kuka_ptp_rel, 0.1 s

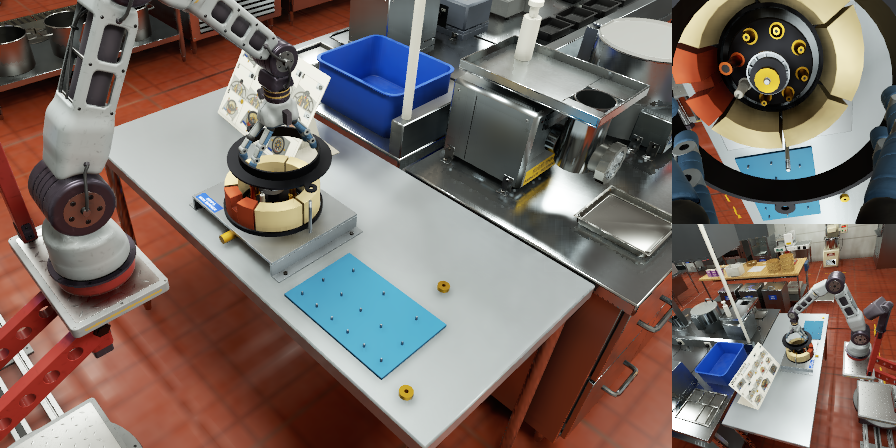R joints 2 20 114 1 45 5, 756 -19 212, 2 1 -100, 99 -15 2, 126, tips 18 -86 135, 18 84 142, -18 84 142, -18 -86 142. Torso joints 432. Base. Camera 31 -988 1012, 52 55 -65, 74 -67 3

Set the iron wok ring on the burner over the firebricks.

PTP_REL {A1 -0.44, A2 -0.45, A3 0.62, A4 -0.01, A5 -0.35, A6 -1.70}
